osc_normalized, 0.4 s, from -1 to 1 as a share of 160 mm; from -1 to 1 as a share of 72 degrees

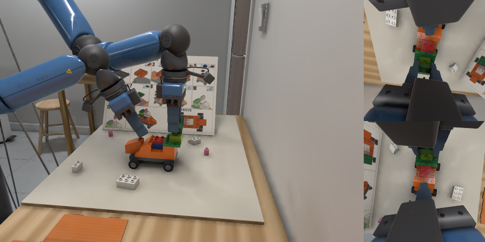R 503 12 109, 44 18 -88, 37 -93 0, 0. L 594 26 131, 0 0 -100, -8 100 0, 31. Base. Camera 743 -614 396, -18 92 -36, 98 20 1

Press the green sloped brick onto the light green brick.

[-0.007, 0.000, -0.054, 0.000, 0.000, 0.000, 1.00, 0.000, 0.000, 0.000, 0.000, 0.000, 0.000, 1.00, 0.000, 0.000, 0.000]
